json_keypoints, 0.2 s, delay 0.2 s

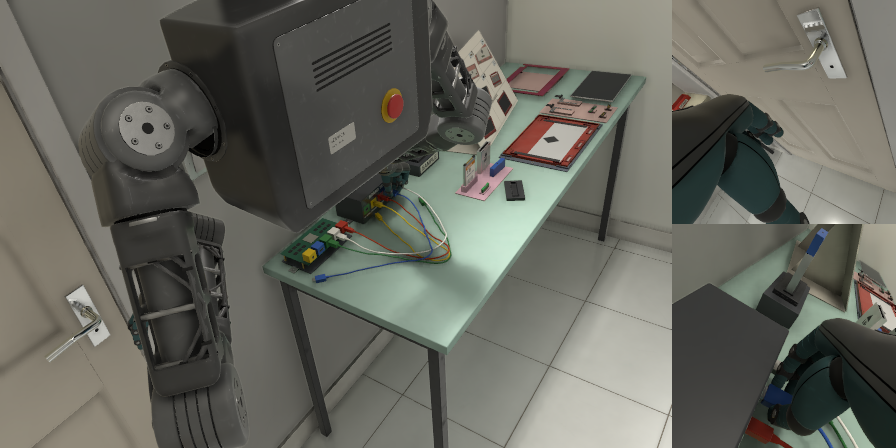R 359 -592 53, 11 -2 -99, 7 -100 3, 15, tips 15 32 124, 23 62 125, 6 62 125, -10 43 56. L 262 216 237, 0 0 -100, -58 -82 1, 96, tips 15 12 123, 21 -106 124, 4 -106 125, -13 -107 122. Base. Camera -534 493 949, 60 -56 -58, -74 -65 -14
{"right": {"points": [346.1, -589.5, 172.7, 358.0, -574.0, 52.9, 360.5, -609.3, 53.9], "thumb": [14.8, 31.9, 124.3], "index": [23.5, 62.0, 125.0], "middle": [6.2, 62.4, 124.6], "ring": [-9.8, 43.0, 55.8]}, "left": {"points": [262.7, 216.1, 357.2, 228.6, 168.3, 237.5, 295.7, 263.0, 236.9], "thumb": [15.0, 12.0, 123.1], "index": [21.1, -105.6, 124.2], "middle": [4.0, -106.2, 125.3], "ring": [-12.6, -106.9, 121.5]}, "base": [0.0, 0.0, 0.000]}

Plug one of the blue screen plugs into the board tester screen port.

{"right": {"points": [337.3, -591.1, 172.5, 349.4, -583.2, 53.0, 350.9, -603.5, 53.5], "thumb": [17.0, 43.8, 121.1], "index": [22.6, 56.0, 123.1], "middle": [5.9, 56.7, 122.6], "ring": [-9.8, 43.0, 55.7]}, "left": {"points": [262.7, 215.9, 357.2, 228.6, 168.1, 237.5, 295.7, 262.8, 236.9]}}
